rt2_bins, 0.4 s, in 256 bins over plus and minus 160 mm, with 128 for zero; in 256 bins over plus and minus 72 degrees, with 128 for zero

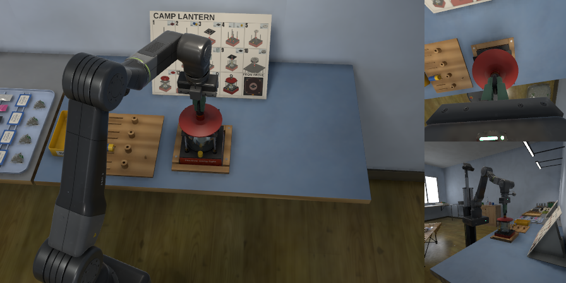R 647 -65 999, 0 0 -100, 23 -97 0, 8. Camera -192 -496 2067, 55 26 -80, 39 -92 -3

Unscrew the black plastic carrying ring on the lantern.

0 128 128 128 128 128 201 255
